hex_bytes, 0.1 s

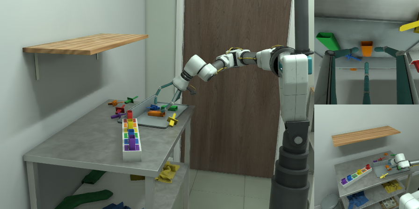R 26 512 1789, -57 80 18, -64 -30 -71, 59, tips 0 -36 200, 31 18 200, -31 18 200. Base. Camera 567, 0 27 96, 100 -1 0

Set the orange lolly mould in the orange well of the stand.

8167F8830800800800A9A800800800800800800800800800800800800
